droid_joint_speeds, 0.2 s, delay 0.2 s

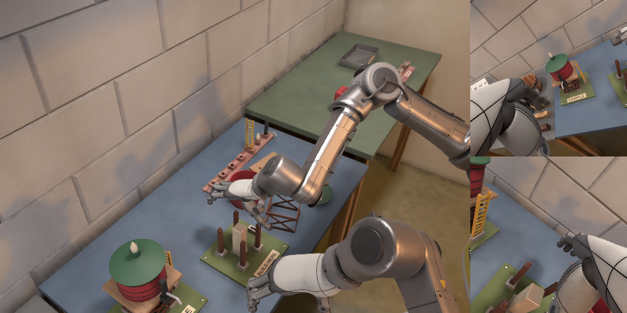R joints 118 34 -108 94 82 -69 107, 725 -12 152, 0 1 -100, 93 -37 -1, 104, tips 6 -39 115, 25 142 113, 6 142 113, -11 142 110. L joints 88 85 -45 124 90 -92 61, 556 302 330, 0 0 -100, -100 0 0, 104, tips 9 10 133, 25 -112 135, 6 -113 135, -11 -113 131. Torso joints 515. Base. Camera 558 683 969, 19 -74 -64, -97 -24 -1

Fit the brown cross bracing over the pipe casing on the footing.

[0.08, 0.55, -0.15, 0.71, -0.28, 0.24, -0.04, 0.00, 0.002, 0.041, 0.023, 0.000, -0.035, 0.027, 0.000, -0.036, 0.028, 0.001, -0.035, 0.027, -0.01, 0.00, 0.00, 0.00, 0.00, 0.01, 0.00, 0.00, 0.000, 0.000, 0.000, 0.000, 0.000, 0.000, 0.000, 0.000, 0.000, 0.000, 0.000, 0.000, 0.001, 0.000, 0.000, 0.00]
